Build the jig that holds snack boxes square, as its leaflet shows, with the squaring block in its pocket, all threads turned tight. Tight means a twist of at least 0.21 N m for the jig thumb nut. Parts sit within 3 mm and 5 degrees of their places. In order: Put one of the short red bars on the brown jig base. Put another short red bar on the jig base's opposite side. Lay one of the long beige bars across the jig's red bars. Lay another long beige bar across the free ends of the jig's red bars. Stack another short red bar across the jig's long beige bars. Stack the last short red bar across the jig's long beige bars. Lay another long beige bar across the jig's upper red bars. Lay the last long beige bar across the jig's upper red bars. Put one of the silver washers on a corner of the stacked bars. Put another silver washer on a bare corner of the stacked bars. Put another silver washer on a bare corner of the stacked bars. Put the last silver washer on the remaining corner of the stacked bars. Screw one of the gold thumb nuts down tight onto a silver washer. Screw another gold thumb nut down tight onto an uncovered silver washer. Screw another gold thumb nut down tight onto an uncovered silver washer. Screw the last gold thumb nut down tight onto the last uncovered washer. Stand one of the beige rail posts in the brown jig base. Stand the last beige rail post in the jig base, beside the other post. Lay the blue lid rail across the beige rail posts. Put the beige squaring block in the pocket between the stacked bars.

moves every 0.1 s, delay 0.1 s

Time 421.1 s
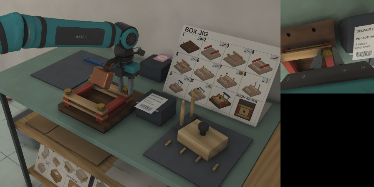C533 R483664506500600500584500446034

R499499500500458500500
R499499500500450500500
R499499499500445500500
R499498499500445500500
R499498499500449499500
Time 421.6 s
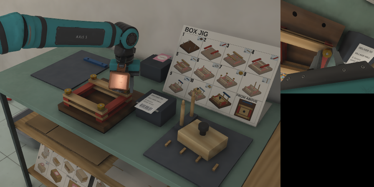C533 R484664506500600500599500510034

R499499500500457499500
R498499500500472499500
R498499500500486500500
hold
hold
